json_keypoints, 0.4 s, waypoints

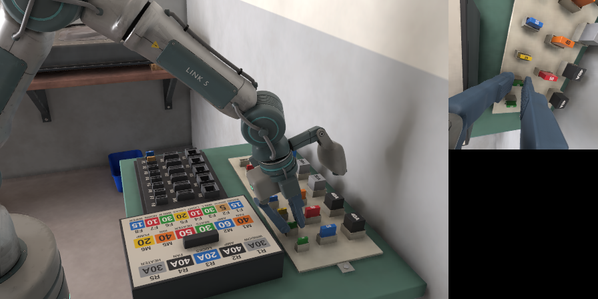R 665 -16 839, 33 6 -94, 93 16 34, 19. Base. Camera 450 -644 1336, 10 88 -46, 99 -11 0
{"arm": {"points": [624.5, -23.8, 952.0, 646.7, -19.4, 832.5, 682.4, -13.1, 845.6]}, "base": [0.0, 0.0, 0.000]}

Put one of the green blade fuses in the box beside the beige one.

{"arm": {"points": [618.8, -18.9, 976.5, 650.9, -12.4, 860.6, 669.4, -9.0, 867.6]}, "base": [0.0, -0.4, 0.000]}
